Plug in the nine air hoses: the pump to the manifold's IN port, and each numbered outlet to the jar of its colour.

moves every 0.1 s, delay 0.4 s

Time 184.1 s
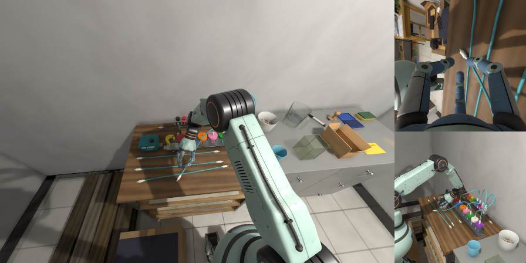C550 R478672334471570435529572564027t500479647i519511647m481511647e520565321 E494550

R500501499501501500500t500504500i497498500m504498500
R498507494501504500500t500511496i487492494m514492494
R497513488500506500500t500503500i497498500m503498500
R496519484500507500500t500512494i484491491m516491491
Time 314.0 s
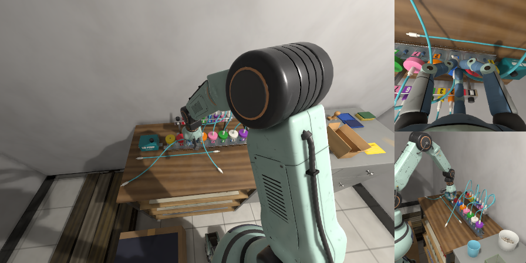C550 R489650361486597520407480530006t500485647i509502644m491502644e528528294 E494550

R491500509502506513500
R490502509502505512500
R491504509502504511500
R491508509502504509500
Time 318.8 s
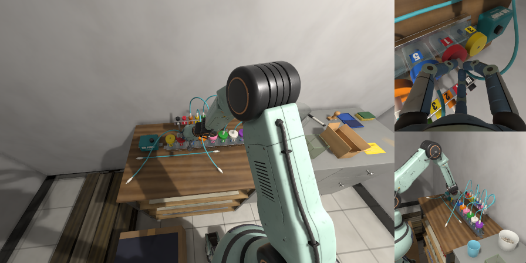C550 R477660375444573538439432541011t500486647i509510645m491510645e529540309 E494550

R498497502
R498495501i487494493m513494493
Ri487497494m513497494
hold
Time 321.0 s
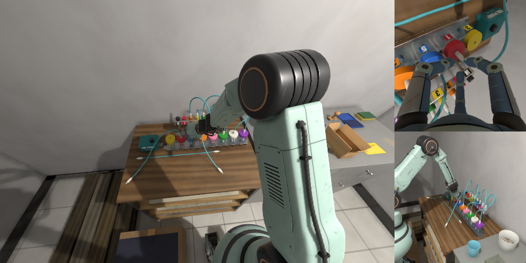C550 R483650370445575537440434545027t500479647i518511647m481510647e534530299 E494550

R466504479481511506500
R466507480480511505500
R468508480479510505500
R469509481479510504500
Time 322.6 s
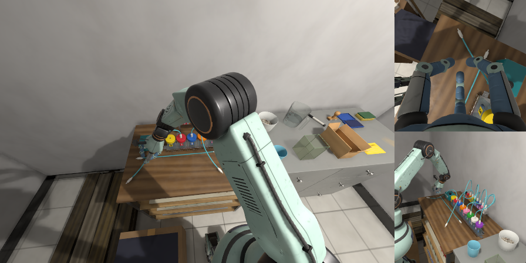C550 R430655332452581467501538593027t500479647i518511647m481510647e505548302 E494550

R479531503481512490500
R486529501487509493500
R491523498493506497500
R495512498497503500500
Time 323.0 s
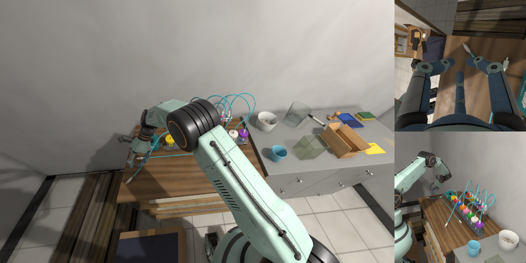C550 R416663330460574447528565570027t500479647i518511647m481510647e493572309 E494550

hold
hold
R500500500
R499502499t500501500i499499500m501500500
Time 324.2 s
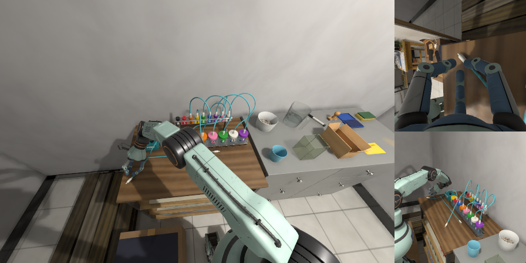C550 R409679325461571441539571559011t500486645i511507644m489506644e487594309 E494550

R500505499
Ri502502501
Ri502504501m498504501
hold
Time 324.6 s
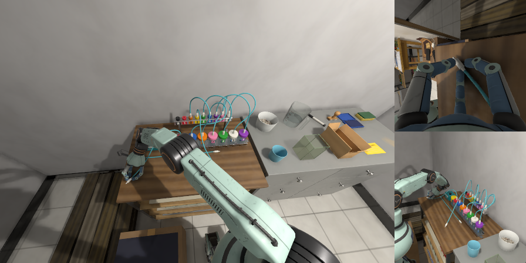C550 R407686323462571441539570560020t500481647i515508646m484507646e485597308 E494550

Rt500504500i490497500m510497500
Ri479490488m521490488
Ri481491489m519491489
Ri486496492m514496492
Rt500502500i487500495m513499494
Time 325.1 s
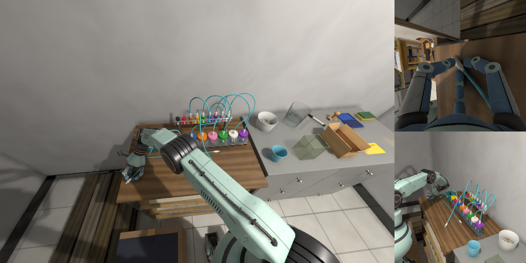C550 R407686322462571441539570560012t500483647i511505645m489505646e485597308 E494550

Rt500504499
Rt500505498
hold
hold
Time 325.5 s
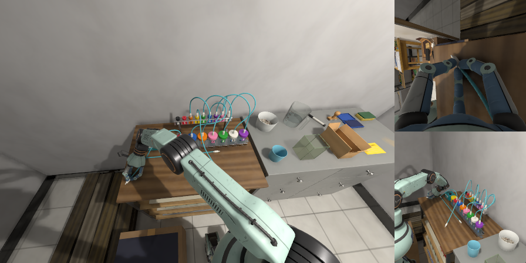C550 R407687322462571441539570560008t500484647i509501644m491501644e486597308 E494550

hold
R501493502
R503484504501500498500
R509476509504500496500t500498501
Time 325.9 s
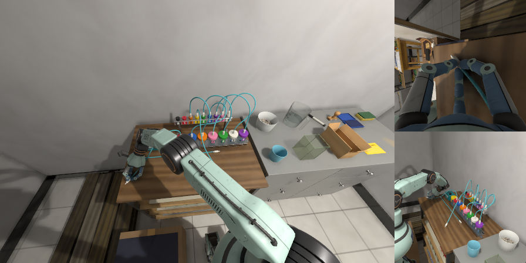C550 R407687322462571441539570560007t500485647i509502644m491502644e486597308 E494550

R514471515506499494500t500495502
R520469524509500491500t500494502
R524468531513500489500t500497501
R525468534515500489500t500501499
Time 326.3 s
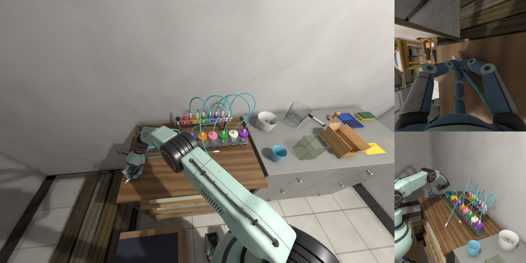C550 R409680324464574443541567562006t500486646i509502644m491502644e487591308 E494550

R524468535515501489500t500503499
R523466537516501489500
R524468535516501489500
R527476529514500487500
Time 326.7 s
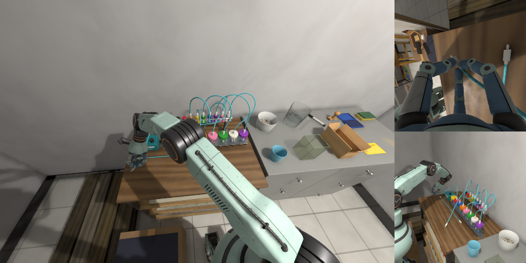C550 R419667337475587458549549572009t500482648i509502644m490502644e490576308 E494550

R530486523512500485500
R532496517509499484500
R534501513507499483500
R532495517509500484500
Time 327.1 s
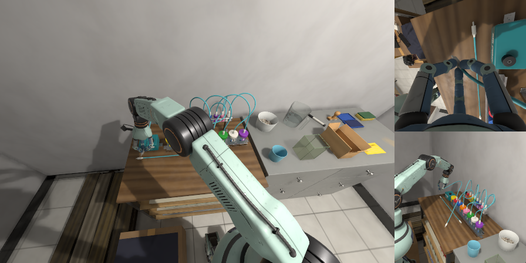C550 R431654353491597479557523579008t500484647i509502644m490502644e494566306 E494550

R529485525512501486500
R527478532515501487500
R526475536516502487500
R525474537516503487500
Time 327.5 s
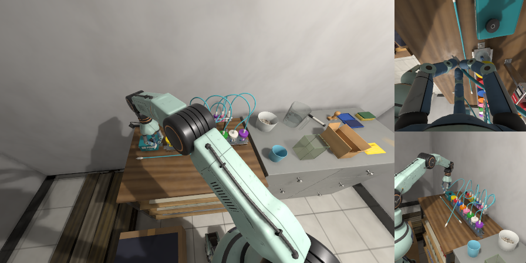C550 R447651363516599495559495581008t500484647i509502644m490502644e495564306 E494550

R524475538516503488500
R518472536515504492500
R512468534515504495500
R508467531514504497500
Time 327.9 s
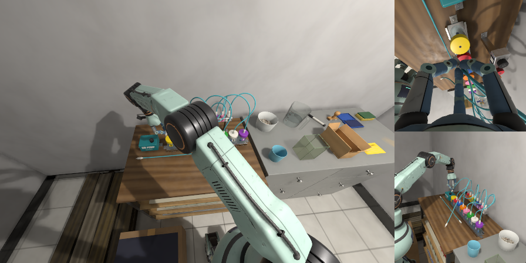C550 R459639379534593516558466574008t500484647i509502644m490502644e496563306 E494550

R507470527514504498500
R510484522512504498500
R513501517509503497500
R514516511505502497500
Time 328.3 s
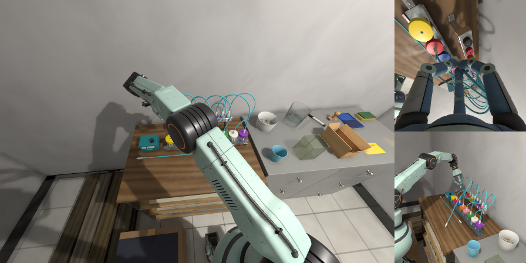C550 R465625394541585533560448561008t500484647i509502644m490502644e496566308 E494550

R513523507503501498500
R512524504
R510521503
R507516502
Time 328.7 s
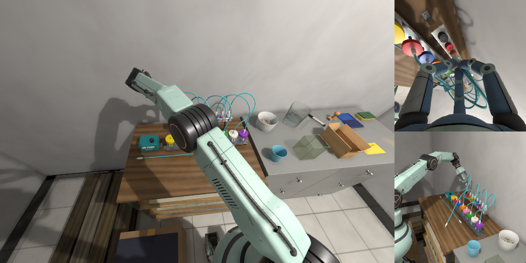C550 R470627401546579540560439552008t500484647i509502644m490502644e497567309 E494550

R505511501
R502506500
hold
hold
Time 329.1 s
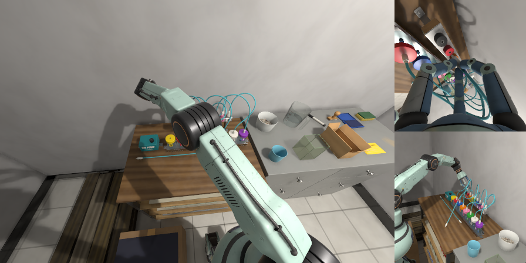C550 R474635402546579541560438551008t500484647i509502644m490502644e499567310 E494550

hold
R501502500500500499500
R501504500501500497500
R501505500502500497500
R501504500502500497500
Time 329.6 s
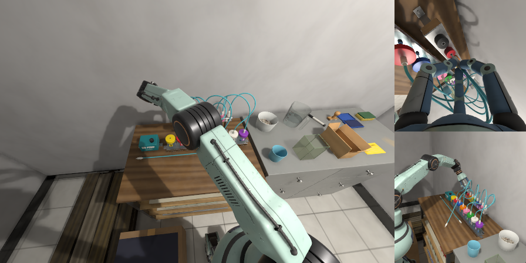C550 R475636402546579541560438551008t500484647i509502644m490502644e499567311 E494550

R502504500
R502503500
R503502500
R503502500
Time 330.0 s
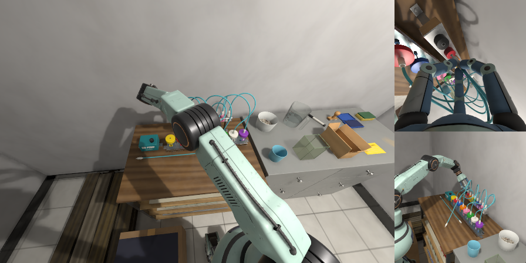C550 R475638402550576543557435550008t500484647i509502644m490502644e498568311 E494550

R502502500
R501502500
R501502500
R500503500
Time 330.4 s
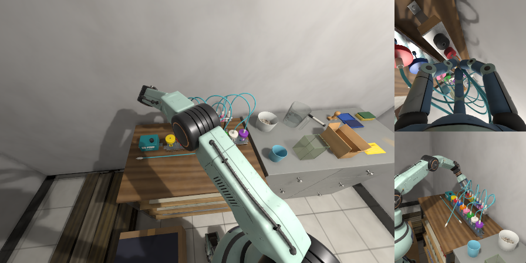C550 R476639402550576543557435550008t500484647i509502644m490502644e498568311 E494550

R499504500
R499505500
hold
hold
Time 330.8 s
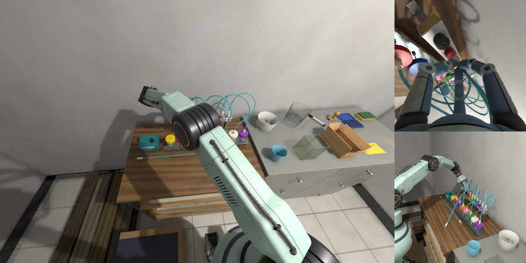C550 R477640402550576543557435550008t500484647i509502644m491502644e498568311 E494550

hold
hold
R500507500
R500510500
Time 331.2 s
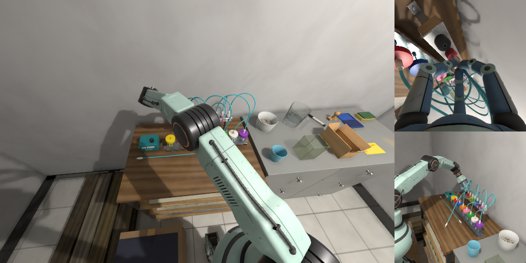C550 R476640402550575543557434550008t500484647i509503644m491503644e498569311 E494550

R500512500
R500514500
R500515500
R499515500
R499515500
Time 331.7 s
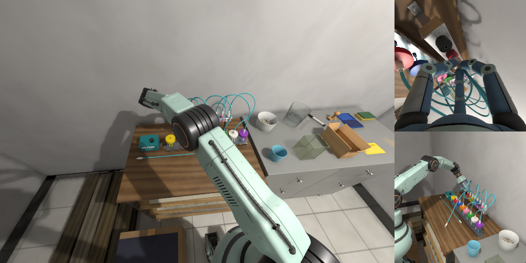C550 R476642403550575543557434549009t500484647i509506645m490506645e498569311 E494550

R500511500
R500511499
hold
R499510500
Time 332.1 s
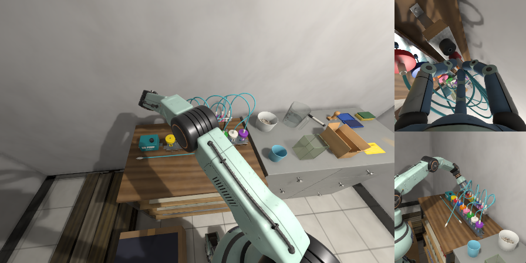C550 R475644402550575544557434549012t500484647i509509645m490509645e497570312 E494550

R499510499
hold
R500508500
R501504501
R502499502
R503497502
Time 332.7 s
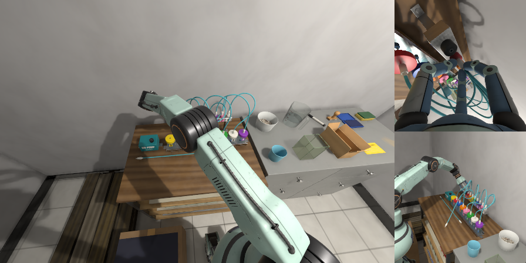C550 R475644402550575544557434549014t500484647i509511645m491511645e497570311 E494550

R502496502i487494494m513493493
R501496501i487497494m513496493
R500498500i488499495m513498494
Ri488500495m514499494
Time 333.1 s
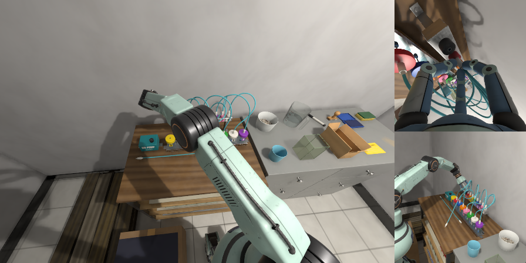C550 R476643402550575543557434550009t500484647i509505645m490505645e498569311 E494550

hold
Rt500496500i507506501m494506501
Rt500494500i512509502m489509502
Ri513510502m488510502
Ri507504501m493505501
Ri501500500m499500500
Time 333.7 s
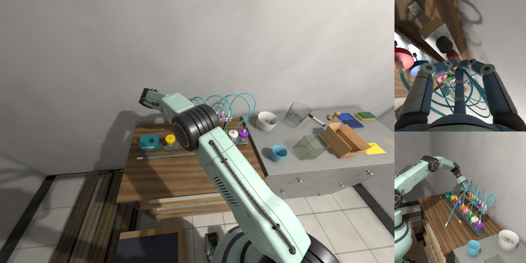C550 R477642402550576543557435550008t500484647i509504645m490503645e498569311 E494550

Rm502498500
R499500499i498499500
R497496497
R494491495
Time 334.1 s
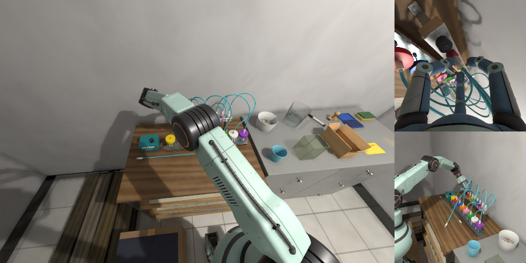C550 R477642402550576543557435550030t500478647i520512647m480512647e498569311 E494550

R491486494499500501500
R488482493498499503500
R485476494496499508500
R481471495493498513500
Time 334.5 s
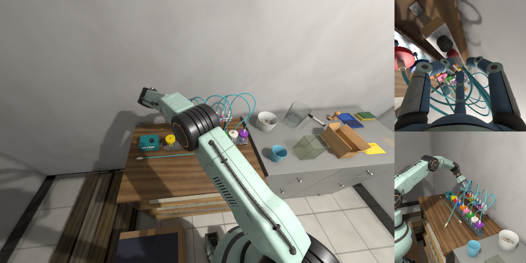C550 R474639401549576543557435550027t500478647i519511647m481511647e498568310 E494550

R481466496490497518500
R482460496488496522500
R485454492487496525500
R487453488488498525500
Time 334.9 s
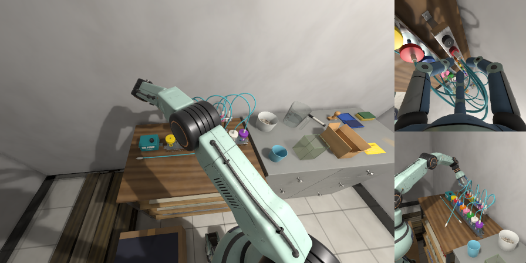C550 R467628398536585537564448556027t500478647i519511647m481510647e498563308 E494550

R488462482489503523500
R487478477490508521500
R484502472491512519500
R482522468491515519500
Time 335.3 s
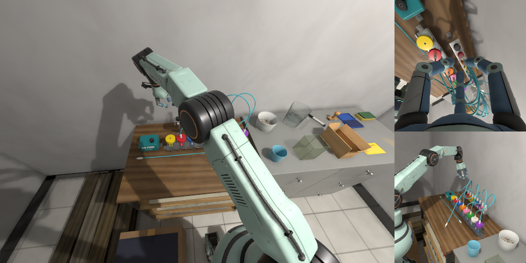C550 R459609393502598522575484565027t500478647i519511647m481510647e506555308 E494550

R480537466490517518500
R479546466490517518500
R478552466491516518500
R479554468491515517500
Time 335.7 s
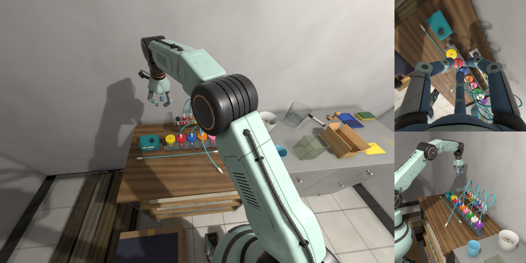C550 R451612380476597511586515549027t500478647i519511647m481510647e513542303 E494550

R480553471492515516500
R480552473492514515500
R482548477493512513500
R484543481494510512500
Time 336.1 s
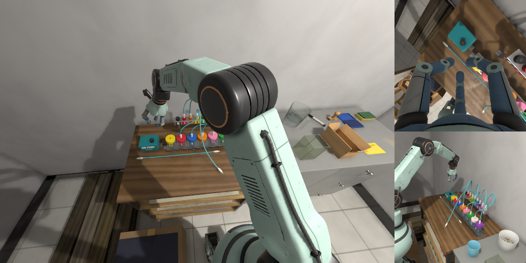C550 R442631367457590506587540527027t500478647i519511647m481510647e515538299 E494550

R485540484495509511500
R485538487496509510500
R484535491496509509500
R484533494496508508500
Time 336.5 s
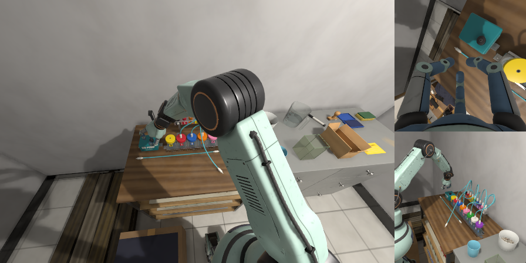C550 R432654356439579507579561504027t500478647i519511647m481510647e511543302 E494550

R485528497497505506500
R488521499498503504500
R494511500
R498503500500501501500
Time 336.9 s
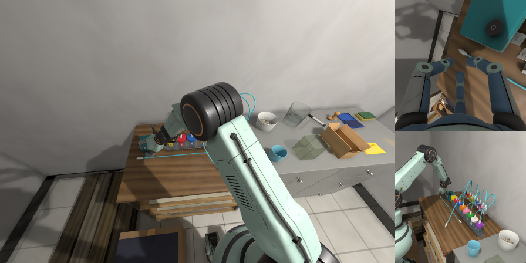C550 R425669352431572510571570491027t500478647i519511647m481510647e505553306 E494550

hold
hold
R494506501t500501500i499499500m501500500
R488514502500500501500
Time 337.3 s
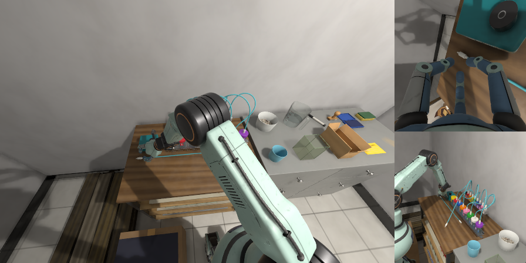C550 R423673352429570511569572489027t500478647i519511647m481510647e502558308 E494550

R484520503
R484522504
R488520503501501501500
R492516501
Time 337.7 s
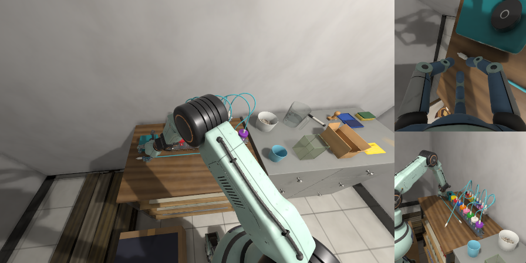C550 R420676353429569511568572489026t500479647i518510647m482510647e500562309 E494550

R496512500
R498507500500500500500
R499505500m500501500
R499504500
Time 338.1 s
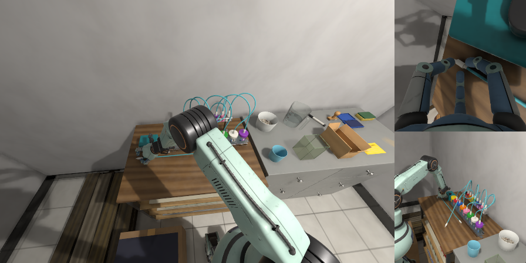C550 R415684354428569512568573489025t500479647i518510647m482510647e496571310 E494550

Ri501504501m499504501
Ri501505501
Rt500507500i490497501m510497501
Ri478490490m520491491
